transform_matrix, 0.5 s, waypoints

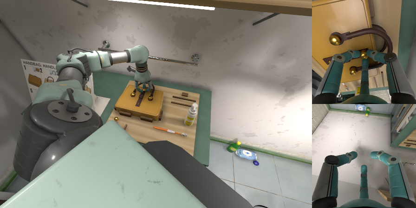R 479 -298 424, 60 13 -79, -4 99 13, 38, tips 0 -27 147, 23 13 146, -23 13 146. L 451 485 91, 0 0 -100, 75 66 0, 17, tips 0 16 146, 12 -12 146, -16 -5 146. Base. Head 42 53. Camera 81 50 695, 44 40 -80, 67 -74 0
right matrix: -0.798 -0.044 0.601 0.479 0.045 0.990 0.132 -0.298 -0.601 0.132 -0.788 0.424; gripper: 0.038; thumb: 0.000 -0.027 0.147; index: 0.023 0.013 0.146; middle: -0.023 0.013 0.146
left matrix: -0.664 0.748 -0.001 0.451 0.748 0.664 0.001 0.485 0.001 0.000 -1.000 0.091; gripper: 0.017; thumb: 0.000 0.016 0.146; index: 0.012 -0.012 0.146; middle: -0.016 -0.005 0.146
base: 0.000 0.000 0.000
head: 0.736 0.924

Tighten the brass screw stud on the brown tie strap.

right matrix: -0.798 -0.044 0.601 0.478 0.045 0.990 0.133 -0.298 -0.601 0.133 -0.788 0.425; thumb: 0.000 -0.028 0.147; index: 0.022 0.014 0.146; middle: -0.022 0.013 0.146
left matrix: -0.343 0.939 -0.004 0.451 0.939 0.343 0.000 0.485 0.001 -0.004 -1.000 0.091; gripper: 0.002; thumb: 0.000 0.003 0.139; index: 0.002 0.008 0.138; middle: 0.003 -0.006 0.138
head: 0.734 0.924
